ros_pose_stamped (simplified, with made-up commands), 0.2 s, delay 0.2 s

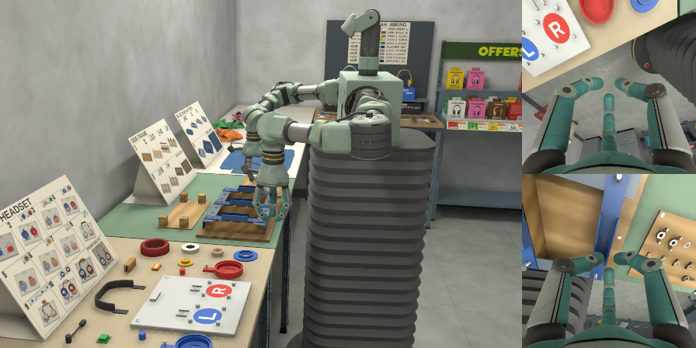R 409 -217 100, 0 1 -100, -36 -93 0, 18, tips 0 -17 146, 14 8 145, -15 9 145. L 315 410 188, 0 0 -100, 0 -100 0, 21, tips 0 19 146, 16 -9 147, -16 -9 147. Base. Camera 276 1729 702, 5 -96 -29, -100 -6 1
right_pose: {position: {x: 0.4091, y: -0.2167, z: 0.0999}, orientation: {x: -0.983, y: 0.182, z: 0.002, w: 0.003}}
right_gripper: {position: 0.0182}
right_thumb: {thumb_x: 0.0000, thumb_y: -0.0174, thumb_z: 0.1456}
right_index: {index_x: 0.0144, index_y: 0.0084, index_z: 0.1452}
right_middle: {middle_x: -0.0150, middle_y: 0.0086, middle_z: 0.1452}
left_pose: {position: {x: 0.3146, y: 0.4102, z: 0.1876}, orientation: {x: 1.000, y: 0.000, z: -0.001, w: 0.000}}
left_gripper: {position: 0.0211}
left_thumb: {thumb_x: 0.0000, thumb_y: 0.0190, thumb_z: 0.1465}
left_index: {index_x: 0.0159, index_y: -0.0091, index_z: 0.1465}
left_middle: {middle_x: -0.0160, middle_y: -0.0090, middle_z: 0.1466}
base: {forward: 0.0000, left: 0.0000, turn_left: 0.000}

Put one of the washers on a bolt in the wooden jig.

right_pose: {position: {x: 0.3881, y: -0.3386, z: 0.0608}, orientation: {x: -0.961, y: 0.277, z: 0.001, w: -0.001}}
right_gripper: {position: 0.0053}
right_thumb: {thumb_x: 0.0000, thumb_y: -0.0135, thumb_z: 0.1447}
right_index: {index_x: 0.0099, index_y: 0.0056, index_z: 0.1439}
right_middle: {middle_x: -0.0108, middle_y: 0.0063, middle_z: 0.1439}
left_pose: {position: {x: 0.3144, y: 0.4101, z: 0.1876}, orientation: {x: 1.000, y: 0.000, z: -0.001, w: 0.000}}
left_thumb: {thumb_x: 0.0000, thumb_y: 0.0194, thumb_z: 0.1472}
left_index: {index_x: 0.0163, index_y: -0.0092, index_z: 0.1467}
left_middle: {middle_x: -0.0163, middle_y: -0.0091, middle_z: 0.1467}
